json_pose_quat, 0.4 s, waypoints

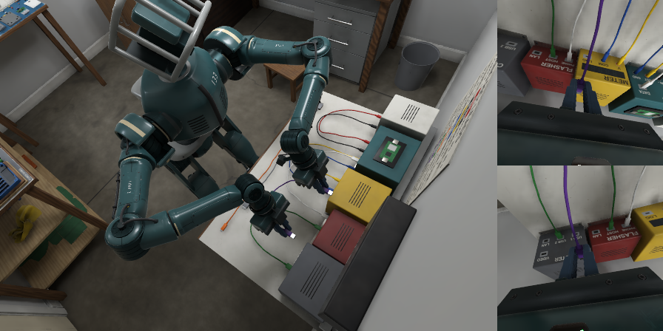R 516 -174 149, 47 -1 -88, 1 100 0, 13. L 542 1 155, 47 0 -88, 0 100 0, 13. Base. Camera 673 -354 982, -39 31 -86, 80 58 -15
{"right": {"position": [0.516, -0.174, 0.149], "rotation": [0.243, 0.005, 0.970, -0.003], "gripper": 0.013}, "left": {"position": [0.542, 0.001, 0.155], "rotation": [0.242, 0.002, 0.970, 0.000], "gripper": 0.013}, "base": [0.000, 0.000, 0.000]}

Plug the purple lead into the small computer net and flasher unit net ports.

{"right": {"gripper": 0.000}, "left": {"gripper": 0.000}, "base": [0.000, -0.016, 0.000]}
